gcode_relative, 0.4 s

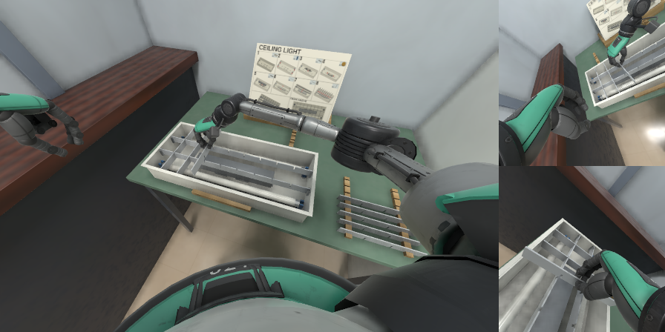R 557 47 135, 3 6 -100, 50 87 7, 0, tips 15 41 123, 25 52 125, 7 53 124, -10 42 56, -22 42 51. L 408 310 340, 0 0 -100, -94 35 0, 18, tips 15 -30 124, 24 -63 125, 6 -64 125, -10 -40 66, -21 -40 59. Base. Head -12 51. Camera 86 -15 593, 59 -13 -79, -20 -98 1

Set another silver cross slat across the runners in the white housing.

T1 G91 G1 X0.4 Y3.5 Z-3.8 A0.3 B0.3 C0.4 S0.0
T2 G91 G1 X0.0 Y0.0 Z0.0 A0.0 B0.0 C0.0 S18.1
